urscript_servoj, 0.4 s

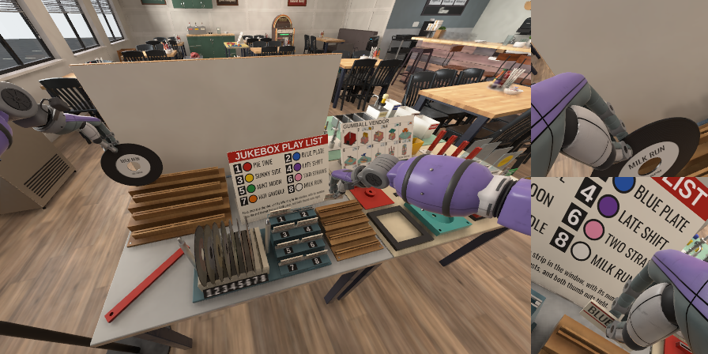R joints 98 43 -103 79 67 -34 29, 609 -199 151, 0 0 -100, 94 35 0, 0, tips 16 39 124, 21 53 125, 4 52 125, -12 50 122. L joints 89 71 -60 62 88 -57 12, 565 537 330, 10 -27 -96, -94 -35 0, 0, tips 15 -42 124, 20 -55 125, 4 -54 124, -13 -51 121. Torso joints 482. Base. Head 6 42. Camera 143 9 639, 73 8 -67, 11 -99 0
servoj([1.7038, 0.7573, -1.7913, 1.3711, 1.1672, -0.5853, 0.5040]) # right
rq_move(255) # right
set_thumb([0.016, 0.039, 0.124]) # right
set_index([0.021, 0.053, 0.125]) # right
set_middle([0.004, 0.052, 0.125]) # right
set_ring([-0.012, 0.050, 0.122]) # right
servoj([1.5582, 1.2448, -1.0426, 1.0799, 1.5432, -1.0031, 0.2112]) # left
rq_move(255) # left
set_thumb([0.015, -0.042, 0.124]) # left
set_index([0.020, -0.055, 0.125]) # left
set_middle([0.004, -0.054, 0.124]) # left
set_ring([-0.013, -0.051, 0.121]) # left
set_torso([0.482])
set_base([0.000, 0.000, 0.0000])
set_head([0.1070, 0.7392])

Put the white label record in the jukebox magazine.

servoj([1.7750, 0.7241, -1.8059, 1.5999, 0.9368, -0.7481, 0.7554]) # right
set_thumb([0.017, 0.054, 0.119]) # right
set_index([0.020, 0.046, 0.122]) # right
set_middle([0.004, 0.049, 0.123]) # right
set_ring([-0.012, 0.049, 0.121]) # right
servoj([1.6782, 1.2696, -0.9987, 1.2252, 1.5791, -1.1924, 0.1859]) # left
set_thumb([0.017, -0.056, 0.119]) # left
set_index([0.020, -0.046, 0.122]) # left
set_middle([0.004, -0.052, 0.123]) # left
set_ring([-0.012, -0.049, 0.120]) # left
set_base([0.000, 0.000, -0.0001])
set_head([0.1059, 0.7376])
